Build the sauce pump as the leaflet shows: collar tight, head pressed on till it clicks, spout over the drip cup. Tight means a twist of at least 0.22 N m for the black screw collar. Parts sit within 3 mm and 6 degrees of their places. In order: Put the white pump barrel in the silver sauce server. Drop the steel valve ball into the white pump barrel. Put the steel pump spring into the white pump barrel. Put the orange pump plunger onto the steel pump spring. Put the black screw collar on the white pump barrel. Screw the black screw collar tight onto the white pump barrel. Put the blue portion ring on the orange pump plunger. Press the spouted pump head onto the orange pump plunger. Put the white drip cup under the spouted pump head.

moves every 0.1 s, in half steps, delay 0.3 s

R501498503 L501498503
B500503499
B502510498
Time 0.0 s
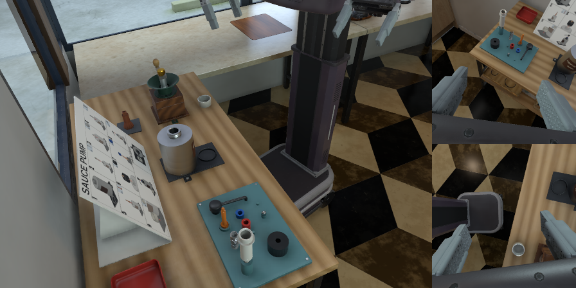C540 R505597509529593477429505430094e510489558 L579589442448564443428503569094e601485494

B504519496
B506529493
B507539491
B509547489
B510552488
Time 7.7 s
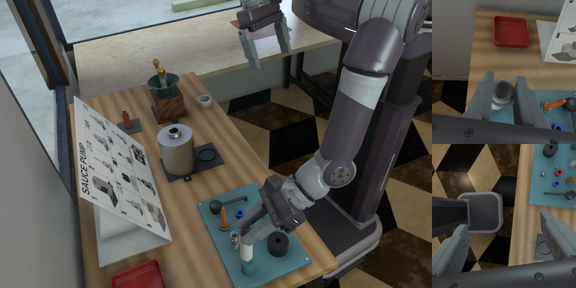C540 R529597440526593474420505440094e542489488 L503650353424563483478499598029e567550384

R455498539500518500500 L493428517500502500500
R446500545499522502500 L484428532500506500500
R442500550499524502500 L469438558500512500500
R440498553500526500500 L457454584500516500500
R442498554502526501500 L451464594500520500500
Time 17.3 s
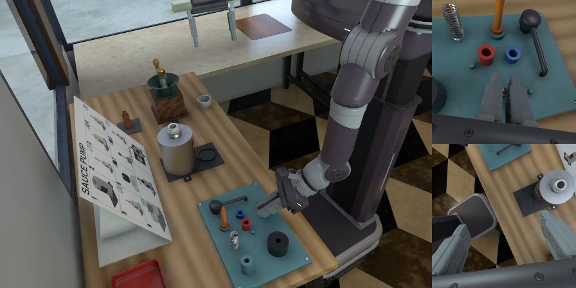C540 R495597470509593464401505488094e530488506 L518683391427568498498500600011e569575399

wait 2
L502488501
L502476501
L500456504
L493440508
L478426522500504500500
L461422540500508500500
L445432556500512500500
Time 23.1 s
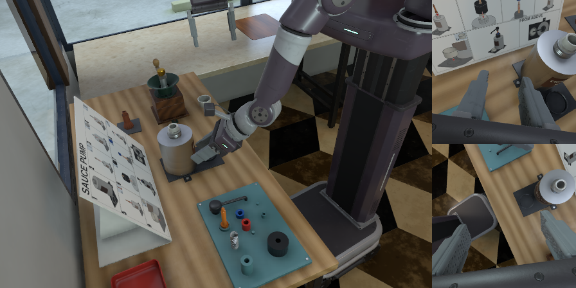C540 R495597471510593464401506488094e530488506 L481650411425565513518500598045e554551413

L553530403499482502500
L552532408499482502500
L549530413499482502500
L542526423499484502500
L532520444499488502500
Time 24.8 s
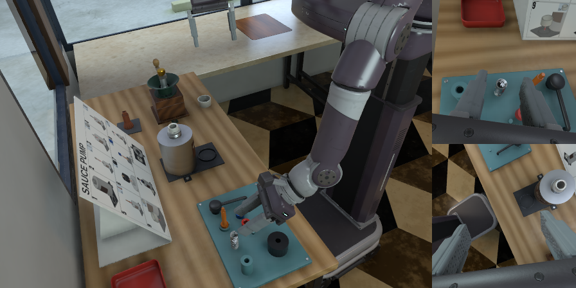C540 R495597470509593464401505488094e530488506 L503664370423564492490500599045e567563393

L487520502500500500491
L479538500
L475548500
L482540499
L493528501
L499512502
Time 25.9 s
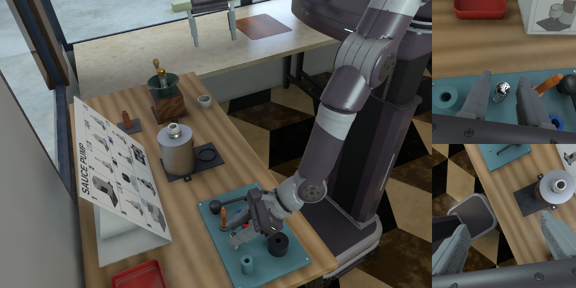C540 R495597470509593464401505488094e530488506 L497676369423564492490500599036e565577394

hold
hold
L502498501500500500494
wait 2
L502486501
L501472503
L500450504
L498430508
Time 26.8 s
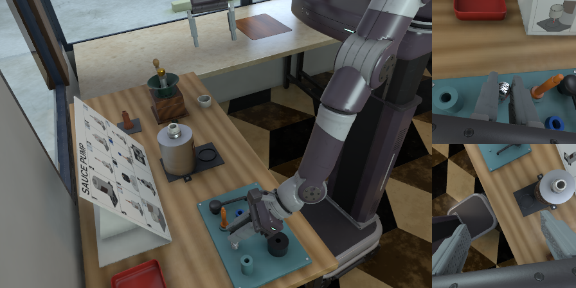C540 R495597470509593464401505488094e530488506 L497676369423563492490500600019e565576394

L494412515
L487406527501504498500
L477416549501510498500
L465430570500514500500e476436530
Re497498498 L457448584502516501500e470452536
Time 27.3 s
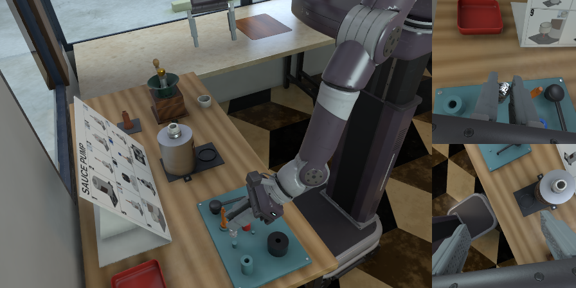C540 R495597470510593464401506488094e530488506 L496659371423563492490500599019e564557396

L453460591502520501500
L455470594500522500500
L455470596500520500500
L456474597502520501500
L456472597502522501500
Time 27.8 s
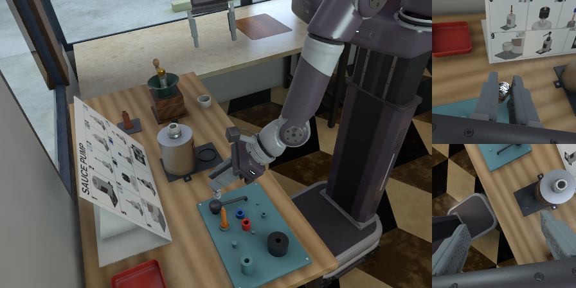C540 R495597470510593464401506488094e529488506 L486644391423564503504500600019e557545406

L455472594500522500500
L455474594500520500500
L456474597502520501500
L457472595501520503500
L457472595499520502500
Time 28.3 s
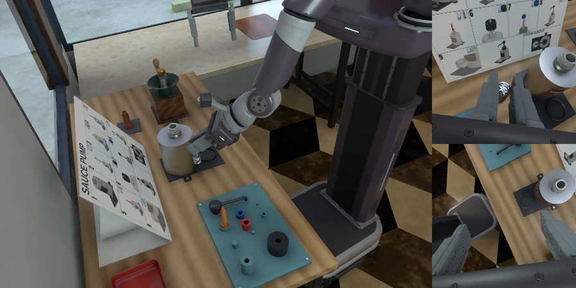C540 R495597471509593464401505488094e529488506 L473637416425564517522500598019e551541419

L458478594500520500500
L462492587502516501500
L466502575502512501500
L478510550500508500500
L489514528
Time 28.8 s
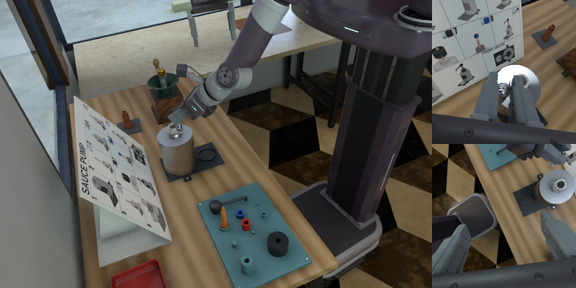C540 R495597471509593464401505488094e529488506 L461632441429564530539500592019e544541430

L497508510
hold
hold
hold
hold
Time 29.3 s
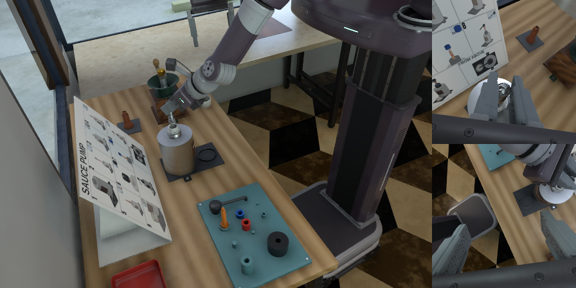C540 R495597471510593464401505488094e529488506 L456635451431564533543500590019e542545434

hold
hold
L504498498
hold
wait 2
L502504501
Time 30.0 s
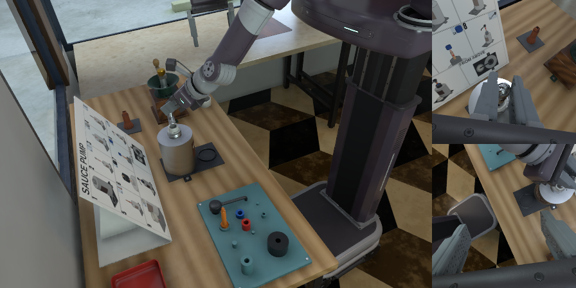C540 R495597471510593464401505488094e529488506 L456635450431564533543500590019e542545434

L501512503
L502518501
L503522499
L503532499
L503540499
L504534500
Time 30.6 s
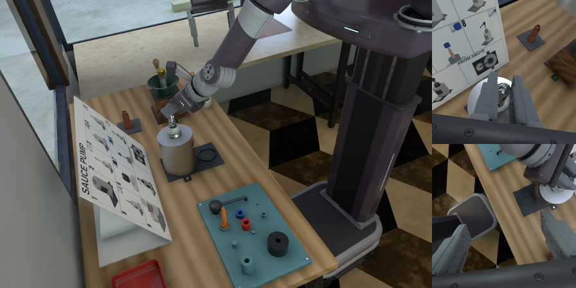C540 R495597471510593464401505488094e529488506 L456638451431564533543500590019e542549434

L503520499
hold
hold
hold
L504498500
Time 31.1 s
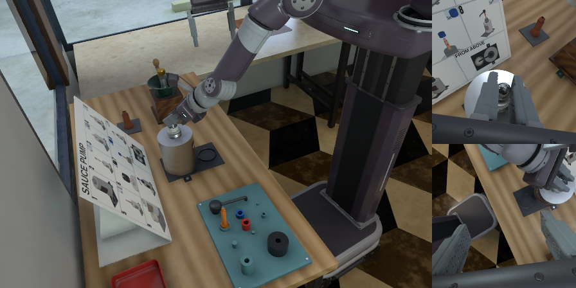C540 R495597471510593464401505488094e529488506 L456646451431564533543500590019e541557434

L503498499502500501521
L503498499
hold
hold
hold
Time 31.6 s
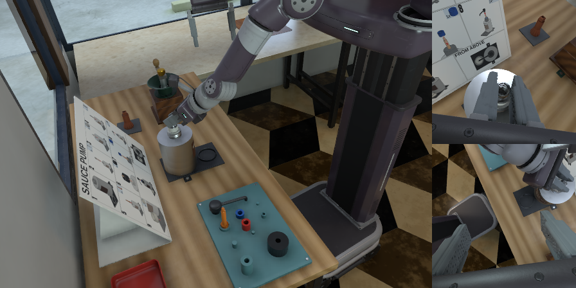C540 R495597471510593464401505488094e529488506 L456646451430564533543500590040e541557434

hold
L510490494
L520482489
L536478470500496500500
L548480449498492499500
L553494427500488500500
L554510413500484500500
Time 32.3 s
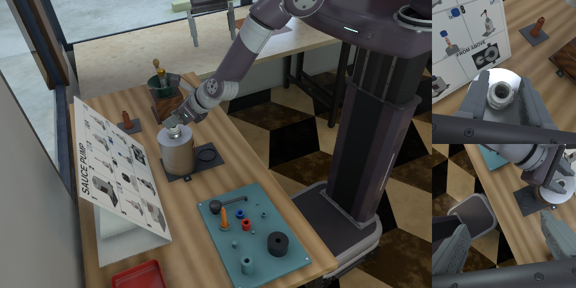C540 R495597471510593464401506488094e529488506 L458644449430564533543500591040e543552432

L552518408500482500500
L553518406500482500500
L553520406500482500500
L554520409498482499500
L555522407498482499500
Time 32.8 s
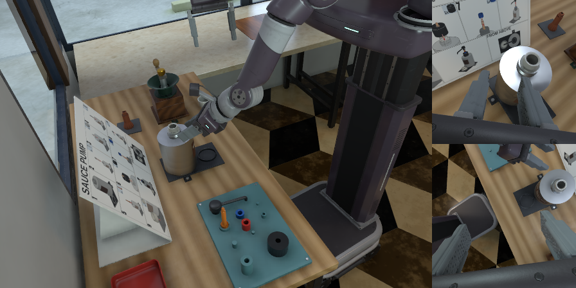C540 R495597471510593464401506488094e529488506 L472645428426564523530500595040e550549421

L552522408500482500500
L554526409500482500500
L550526411500484500500
L549526418498484499500
L543524428498486499500
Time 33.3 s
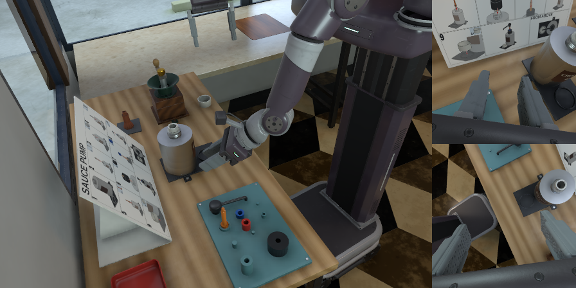C540 R495597471510593464401505488094e529488506 L486651404424564511514500599040e557552408

L531518449500490500500
L520510470500494500500
L510504487
hold
hold
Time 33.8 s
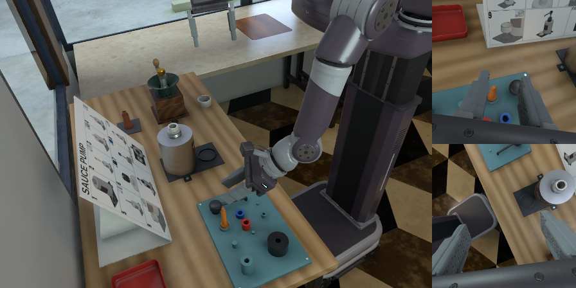C540 R495597470509593464401505488094e529488506 L496657385423564503503500600040e563557399

hold
hold
hold
L501496503
hold
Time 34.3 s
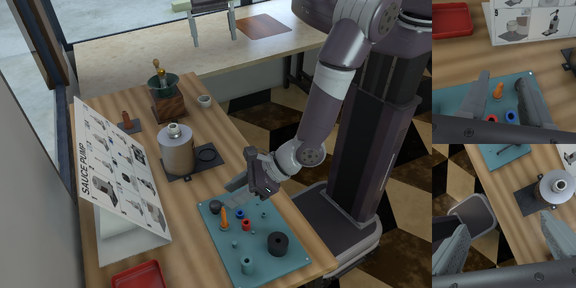C540 R495597470509593464401505488094e529488506 L497658384423564502502500600040e563557399

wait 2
L497506501500500500495
L493518501500500500489
L486534501
L481546501500498500488
L483548502
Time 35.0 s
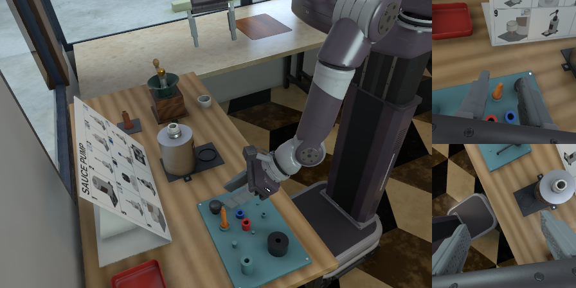C540 R495597471509593464401505488094e529488506 L496659385423564502503500600040e562559399

L489542503
L495530501
L499520502
L499510502
hold
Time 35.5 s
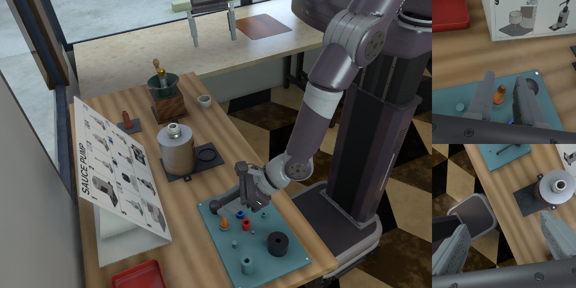C540 R495597470509593464401505488094e529488506 L492670385423564502502499600028e561571401

hold
hold
hold
L502498501500500500479
hold
hold
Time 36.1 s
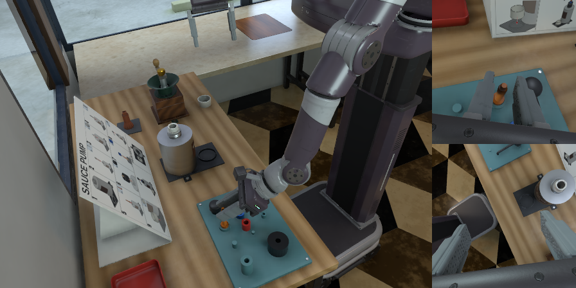C540 R495597470509593464401505488094e529488506 L491672385423564501502500600028e561573401

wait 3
L502488501
L502476501
L501460503
L498444508500502500500
L490424522500504500500
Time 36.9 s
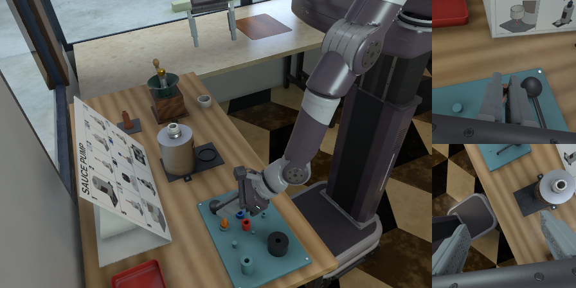C540 R495597470510593464401505488094e529488506 L491671385423564501502500600011e561571401

L481412537500506500500
L470418561500512500500
L459432580502516501500
L455444592502518501500
L452452597500520500500
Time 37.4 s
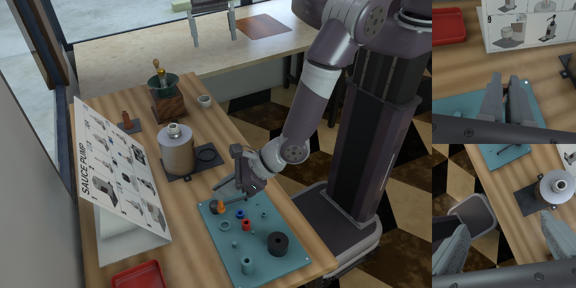C540 R495597470510593464401506488094e529488506 L488653390423564503505501600011e558552405

L451456599500520500500
L453458600502520501500
L452456597502520501500
L454456598500522500500
L455456596500520500500
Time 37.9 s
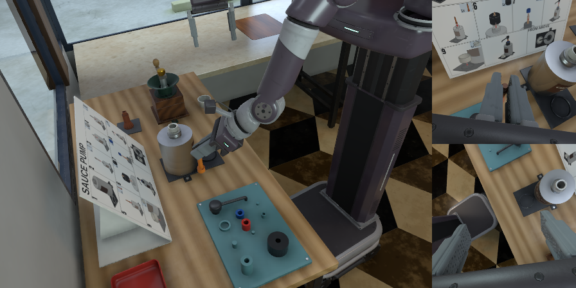C540 R495597471510593464401506488094e529488506 L475640414425564516521501598011e552543418

L455460594502520501500
L456474593502518501500
L461490581502514501500
L472504558500508500500
L486512533
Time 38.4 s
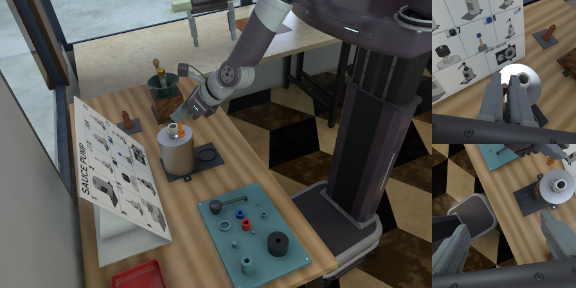C540 R495597471509593464401505488094e529488506 L462630440429564529538500592011e546539430

L498508512
hold
L504498498
L503498499
hold
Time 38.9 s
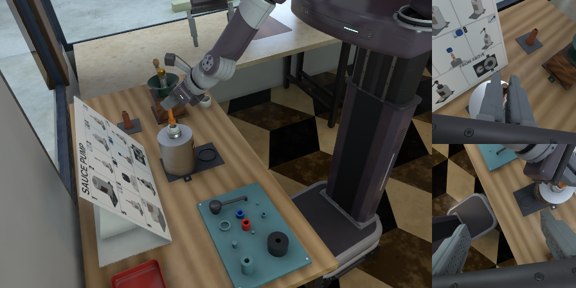C540 R495597471510593464401505488094e529488506 L456632451431564533543500590011e543543434

hold
L504498498
hold
hold
hold
L503506499
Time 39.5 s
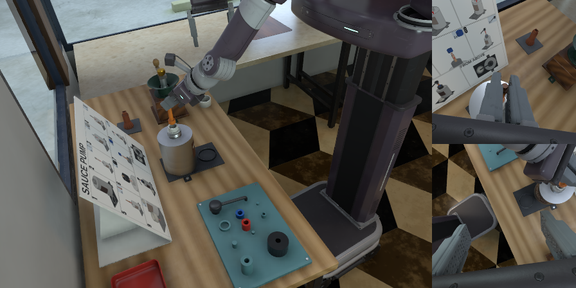C540 R495597471510593464401506488094e529488506 L456632451431564533543500590011e543543434

L503514499
L503518499
L503516499
L504518500
L507518499
L509516500
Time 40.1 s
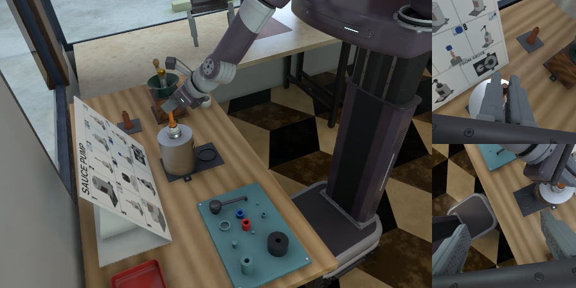C540 R495597471510593464401505488094e529488506 L456635451431564533543500590011e543546434

L506514501
L506508501
hold
hold
L506498501500500500528
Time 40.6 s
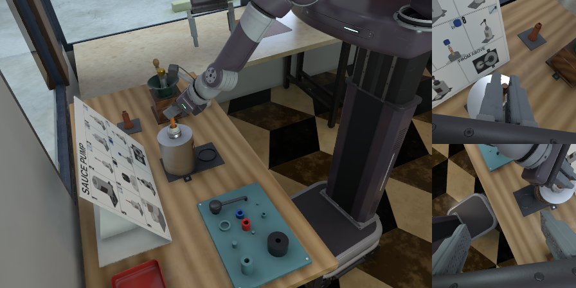C540 R495597471510593464401505488094e529488506 L457640451430564532543501590011e543550434

hold
hold
hold
hold
hold
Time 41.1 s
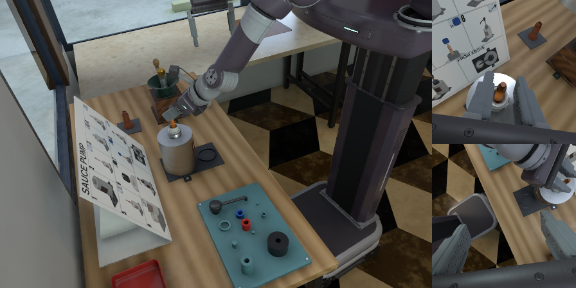C540 R495597471510593464401505488094e529488506 L457640451430564532543501590039e543550434

L510490494
L523480488
L543468476
L560466463500496500507
Re498504499 L567484444501490498500e526458471
L569508427501484498506
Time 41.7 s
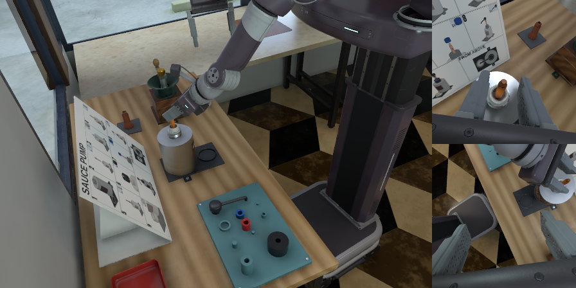C540 R495597471510593464401506488094e529488506 L460637449430564532543500590039e545545433

L569524420501480498500
L567530419501480498506
L566534416498480499500
L566534416498478499507
L568532417499478497500
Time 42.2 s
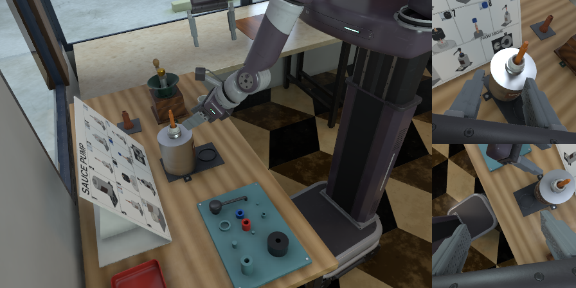C540 R495597471510593464401506488094e529488506 L477637432427564524531500595058e553540424

L568532417499478497505
L566534416498478499500
L568536417500478500504
L568536417500480500500
L567538419499480497503
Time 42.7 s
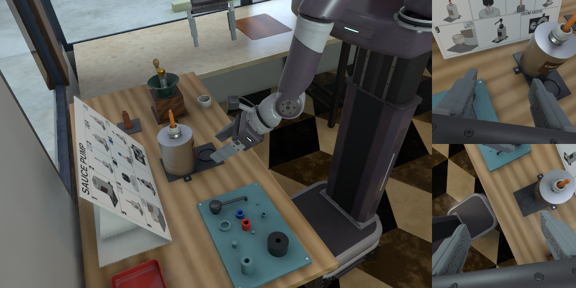C540 R495597471510593464401505488094e529488506 L495646410425565509512499599070e561544413

L564540419498480499500
L567542419498478499500
L566544420499478497500
L565546422499480497500
L559544428498482499500
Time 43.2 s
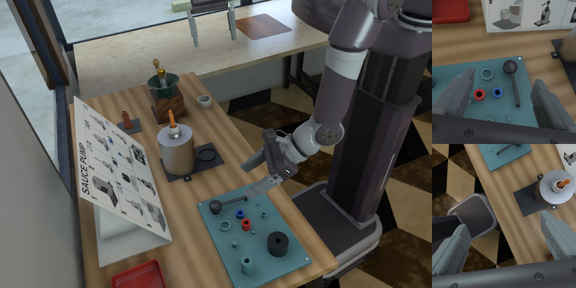C540 R495597470509593464401505488094e529488506 L512657389425566496494499600077e570552400

L554540437498484499500
L539528456498488499500
L525518473498492499500
L511508488
hold
